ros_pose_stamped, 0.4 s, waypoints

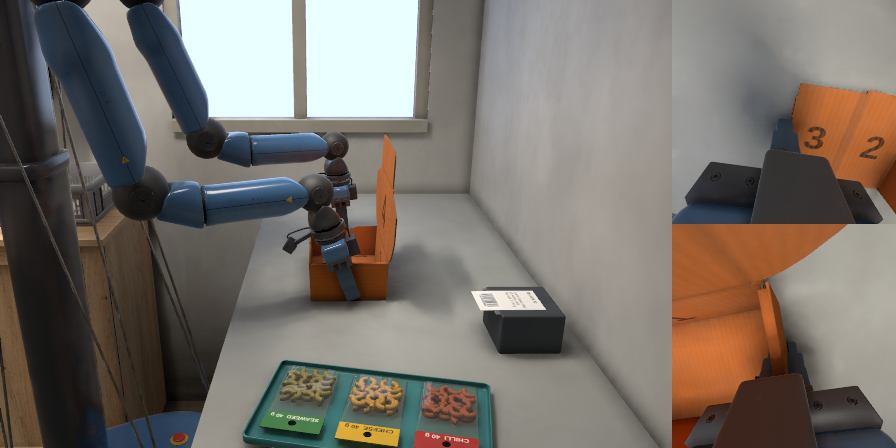R 535 -82 21, 33 1 -94, 2 -100 0, 14. L 526 327 14, 11 2 -99, 3 -100 -1, 0. Base. Camera 493 -1217 568, 1 94 -33, 100 -1 0
right_pose: {position: {x: 0.5355, y: -0.0823, z: 0.0214}, orientation: {x: -0.986, y: -0.011, z: -0.168, w: 0.001}}
right_gripper: {position: 0.0137}
left_pose: {position: {x: 0.5260, y: 0.3269, z: 0.0135}, orientation: {x: -0.998, y: -0.012, z: -0.056, w: 0.007}}
left_gripper: {position: 0.0000}
base: {forward: 0.0000, left: 0.0000, turn_left: 0.000}

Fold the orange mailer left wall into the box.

right_pose: {position: {x: 0.5365, y: -0.0840, z: 0.0131}, orientation: {x: -0.985, y: -0.011, z: -0.174, w: 0.004}}
right_gripper: {position: 0.0111}
left_pose: {position: {x: 0.5242, y: 0.3210, z: 0.0322}, orientation: {x: -0.989, y: -0.018, z: -0.140, w: -0.045}}
base: {forward: 0.0000, left: -0.0001, turn_left: 0.000}
